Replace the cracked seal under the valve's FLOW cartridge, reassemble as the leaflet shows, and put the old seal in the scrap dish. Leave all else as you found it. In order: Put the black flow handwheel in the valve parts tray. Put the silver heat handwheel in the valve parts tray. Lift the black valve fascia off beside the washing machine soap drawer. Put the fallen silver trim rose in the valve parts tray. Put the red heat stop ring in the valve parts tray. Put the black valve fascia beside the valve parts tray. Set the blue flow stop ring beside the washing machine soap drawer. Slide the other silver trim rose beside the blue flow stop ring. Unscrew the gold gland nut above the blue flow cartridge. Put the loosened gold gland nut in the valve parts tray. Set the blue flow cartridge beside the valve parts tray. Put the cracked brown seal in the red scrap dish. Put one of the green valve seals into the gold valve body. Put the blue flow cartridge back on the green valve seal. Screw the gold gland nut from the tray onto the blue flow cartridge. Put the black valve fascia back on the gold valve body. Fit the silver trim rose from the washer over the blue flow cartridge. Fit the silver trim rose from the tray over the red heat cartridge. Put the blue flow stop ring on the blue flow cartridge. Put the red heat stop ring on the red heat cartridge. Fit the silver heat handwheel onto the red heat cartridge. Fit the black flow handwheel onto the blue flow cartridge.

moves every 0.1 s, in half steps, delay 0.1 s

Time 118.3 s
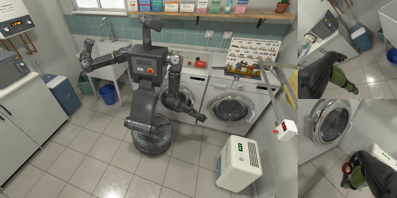C544 R622801478517598510598483494021t517522607i517571607m507545563r490542556l478541551e538706458 L332672582500600500599500489096t515512623i521394624m504394625r487393622l472396602e367645505

R560420485497492475500
R562418488497492475500
R564414492495494473500e495498495
R561418496495496475500e501498494
R562416502495496477500e509496489
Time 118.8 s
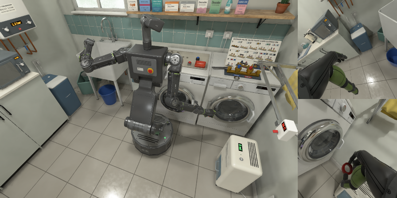C544 R639778475540591509592460502021t517522607i517571607m507545563r490542556l478541551e536704455 L332672582500600500599500489096t515512623i521394624m504394625r487393622l472396602e367645505

R562418508495498479500
R561418512497498479500t499505499
R559418515496498481500
R558418521496500483500
R559418528496500485500e550478470
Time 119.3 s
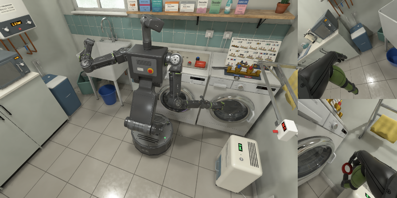C544 R656755478556583507582444506021t516522607i517571607m507545563r490542556l478541551e541702451 L332672582500600500599500489096t515512623i521394624m504394625r487393622l472396602e367645505

R557420531498498488500e556476471
R556418533498498488500e557476477
R554418539499500490500e559476481
R551416543499500490500e562474486
R547418546501498492500e562472488
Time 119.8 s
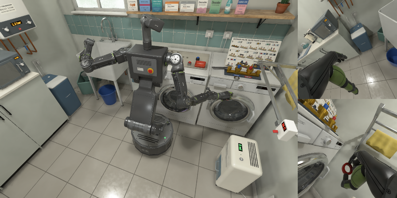C544 R672732488565576506575434508020t516522607i517571607m507545563r490542556l478541551e557696444 L332672582500600500599500489096t515512623i521394624m504394625r487393622l472396602e367645505

R542420548501498494500e562472492
R538422549500498496500e561472498
R534422553500498496500e560470502
R529422556500496496500e560468504
R525422562502494496500e560468507
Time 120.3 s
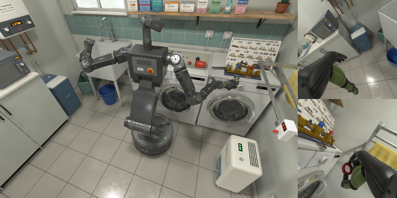C544 R682710502569572508571431509020t516522607i517571607m507545563r490542556l478541551e574688442 L332672582500600500599500489096t515512623i521394624m504394625r487393622l472396602e367645505

R520422569502492498500
R513424576500490498500
R504430581500488500500e558466521
R495438586500488500500e556464523
R487452589500486500500e551468527
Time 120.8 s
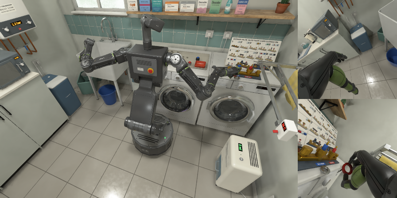C544 R685689523569571515569430515020t516522607i517571607m507545563r490542556l478541551e591679447 L332672582500600500599500489096t515512623i521394624m504394625r487393622l472396602e367645505

R480462592500482500500
R474472595498480500500
R470482597498478500500e540476535
R464490596500478500500e538476537
R458496597500478500500e535478541
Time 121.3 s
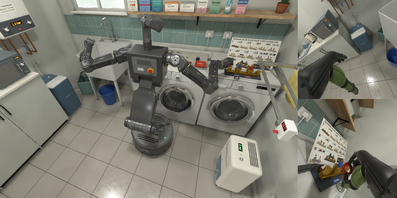C544 R678682549565571526565430528020t516522607i517571607m507545563r490542556l478541551e604672456 L332672582500600500599500489096t515512623i521394624m504394625r487393622l472396602e367645505

R454500597500478500500e533482544
R450500596500476500500e528488548
R446502596502476500500e522500549
R444502592502478500500
R442502590502478500500
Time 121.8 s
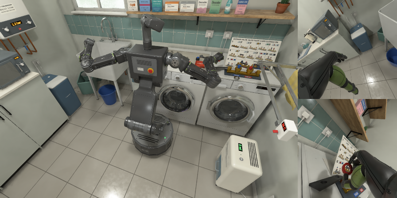C544 R664682575559571539558429540020t516522607i517571607m507545563r490542556l478541551e612668469 L332672582500600500599500489096t515512623i521394624m504394625r487393622l472396602e367645505

R438502589502476500500
R437502585502478500500
R437502581500480502500
R436502577500478504500e493522556
R432502576500478504500e493516556
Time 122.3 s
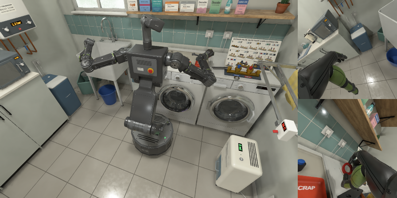C544 R647683598550571549550430551020t516522607i517571607m507545563r490542556l478541551e611677485 L332672582500600500599500489096t515512623i521394624m504394625r487393622l472396602e367645505

R428502576497478506500e491518559
R426504575495478507500e490516563
R424506573493480507500e490510565
R425508569491480509500
R423512565484480512500
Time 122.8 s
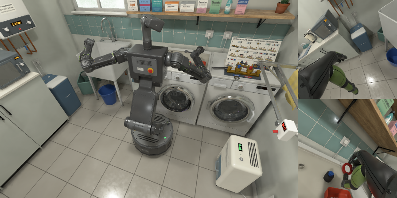C544 R626685618535577554544436563020t516522607i517571607m507545563r490542556l478541551e609681502 L332672582500600500599500489096t515512623i521394624m504394625r487393622l472396602e367645505

R422514561478480513500
R427518551474480515500
R435520538472484515500
R444520525472488515500
R452520516470488514500
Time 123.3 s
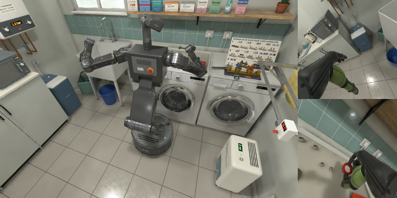C544 R605691632516591539539458582020t516522607i517571607m507545563r490542556l478541551e605680521 L332672582500600500599500489096t515512623i521394624m504394625r487393622l472396602e367645505

R457518507466490512500
R462514499464492512500
R468512494467494510500
R473508489471494508500
R481504488477496507500
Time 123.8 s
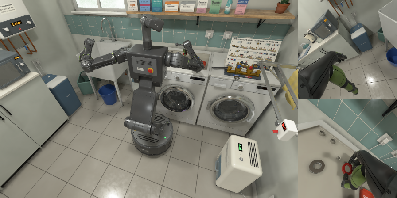C544 R594696631503599510536490593020t516522607i517571607m507545563r490542556l478541551e601675534 L332672582500600500599500489096t515512623i521394624m504394625r487393622l472396602e367645505

R489500491483498504500
hold
R500498498498500502500
hold
hold
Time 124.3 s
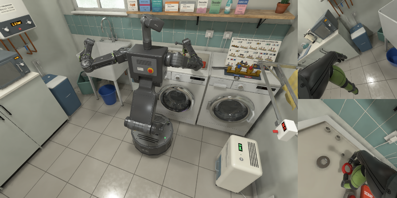C544 R591697630500600499534501594020t516522607i517571607m507545563r490542556l478541551e600673537 L332672582500600500599500489096t515512623i521394624m504394625r487393622l472396602e367645505

hold
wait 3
R499516492t501505498i500496499e505504489
R494536483
R491554477
R489564476
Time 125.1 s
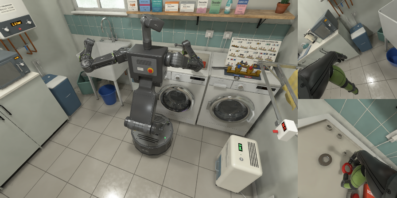C544 R590702627500600500534501594020t517523606i517572607m507545563r490542556l478541551e600674535 L332672582500600500599500489096t515512623i521394624m504394625r487393622l472396602e367645505

R494558487
R499544496
R500528498
R500518500
hold
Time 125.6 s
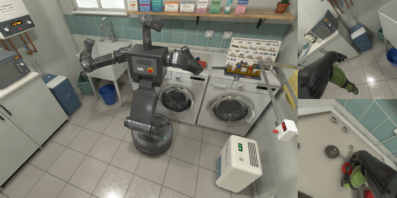C544 R588714625500600499534501594020t517523606i517572607m507545563r490542556l478541551e599680530 L332672582500600500599500489096t515512623i521394624m504394625r487393622l472396602e367645505

hold
hold
R502502498
R502506498
R502508498
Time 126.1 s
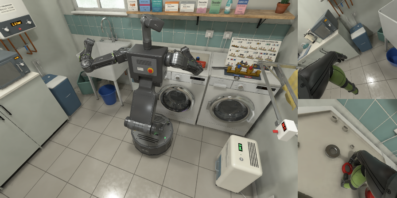C544 R588715625500600500534500594020t517523606i517572607m507545563r490542556l478541551e599681530 L332672582500600500599500489096t515512623i521394624m504394625r487393622l472396602e367645505

R502498500
hold
hold
hold
hold
